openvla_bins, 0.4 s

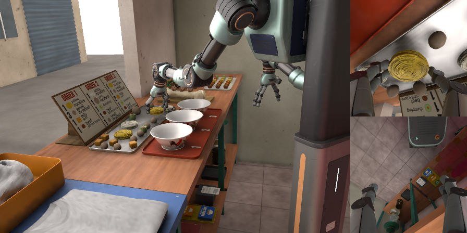R 472 -78 1537, 6 94 33, -88 20 -42, 126, tips 0 -75 146, 12 74 147, -12 74 147. L -100 -38 1589, -15 80 58, -80 24 -55, 78, tips 0 48 145, 12 -46 146, -12 -47 147. Base. Camera 1380, -5 -94 -33

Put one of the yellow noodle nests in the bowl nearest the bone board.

128 128 128 128 128 128 255 128 128 128 128 128 128 128 128 128 167 88 115 133 211 157 128 128 128 128 128 128 128 128 128 128 128 128 128
